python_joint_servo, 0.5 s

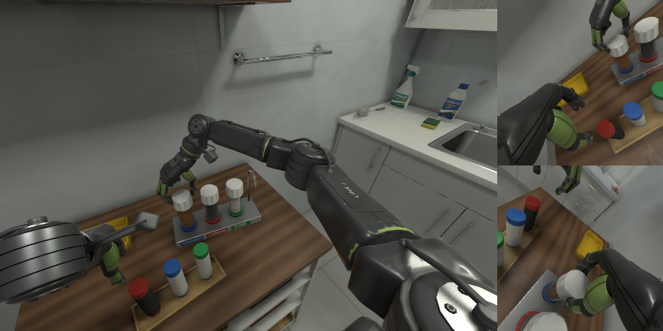R joints 81 28 -76 60 108 -73 -59, 587 -114 174, 2 -2 -100, 7 100 -1, 51, tips 17 14 124, 24 79 125, 7 79 125, -10 42 56, -22 41 51. L joints 90 31 -86 128 55 -96 93, 416 60 212, 0 0 -100, -100 0 0, 47, tips 15 -16 124, 24 -77 125, 7 -78 125, -10 -40 66, -21 -39 60. Torso joints 394. Base. Head -32 36. Camera 97 -47 618, 68 -43 -59, -53 -85 0
right.servo_j([1.418, 0.482, -1.325, 1.046, 1.883, -1.281, -1.028])
right.gripper.move(0.051)
right.move_thumb(0.017, 0.014, 0.124)
right.move_index(0.024, 0.079, 0.125)
right.move_middle(0.007, 0.079, 0.125)
right.move_ring(-0.010, 0.042, 0.056)
right.move_little(-0.022, 0.041, 0.051)
left.servo_j([1.566, 0.547, -1.502, 2.227, 0.963, -1.683, 1.625])
left.gripper.move(0.047)
left.move_thumb(0.015, -0.016, 0.124)
left.move_index(0.024, -0.077, 0.125)
left.move_middle(0.007, -0.078, 0.125)
left.move_ring(-0.010, -0.040, 0.066)
left.move_little(-0.021, -0.039, 0.060)
torso.move(0.394)
base.move(0.000, 0.000, 0.000)
head.move(-0.564, 0.633)

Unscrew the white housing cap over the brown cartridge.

right.servo_j([1.426, 0.404, -1.305, 0.893, 1.924, -1.421, -1.230])
right.gripper.move(0.036)
right.move_thumb(0.015, 0.037, 0.120)
right.move_index(0.023, 0.068, 0.124)
right.move_middle(0.006, 0.067, 0.123)
right.move_ring(-0.011, 0.042, 0.056)
right.move_little(-0.021, 0.041, 0.052)
left.servo_j([1.567, 0.547, -1.500, 2.228, 0.964, -1.684, 1.626])
left.move_thumb(0.015, -0.015, 0.124)
left.move_index(0.023, -0.078, 0.125)
left.move_ring(-0.010, -0.041, 0.066)
left.move_little(-0.021, -0.039, 0.059)
